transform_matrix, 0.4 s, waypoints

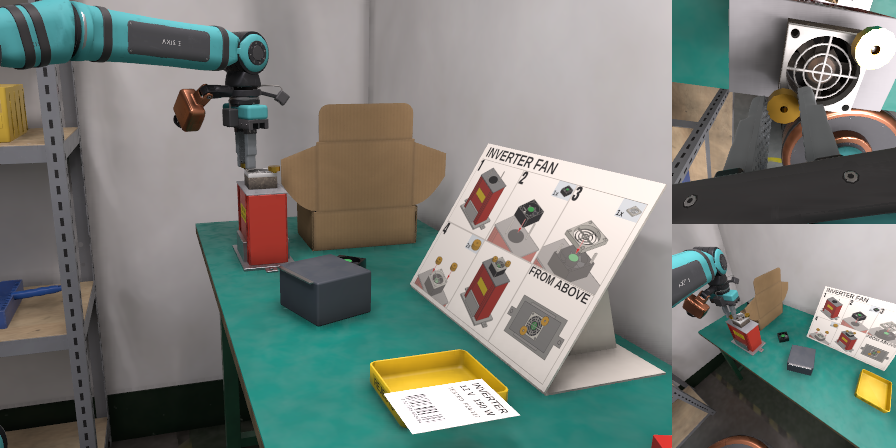R 691 34 206, 0 0 -100, -15 -99 0, 23. Camera -136 -1016 411, 70 67 -25, 69 -72 0
matrix: 0.989 -0.146 -0.001 0.691 -0.146 -0.989 0.002 0.034 -0.002 -0.002 -1.000 0.206; gripper: 0.023

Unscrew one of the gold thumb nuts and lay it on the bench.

matrix: 0.796 -0.605 0.000 0.690 -0.605 -0.796 0.003 0.035 -0.002 -0.002 -1.000 0.207; gripper: 0.033
